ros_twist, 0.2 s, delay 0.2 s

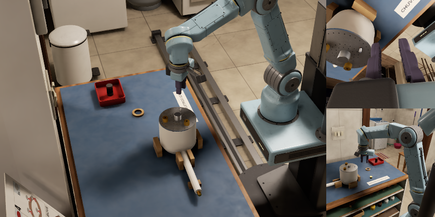R 510 124 1067, 0 0 -100, -67 -75 0, 26. Camera 911 1550 2172, -18 -76 -62, -97 26 -3

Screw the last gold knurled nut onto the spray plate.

twist: {linear: {x: -0.020, y: -0.106, z: -0.219}, angular: {x: -0.03, y: -0.03, z: 1.09}}
gripper: {position: 0.026}
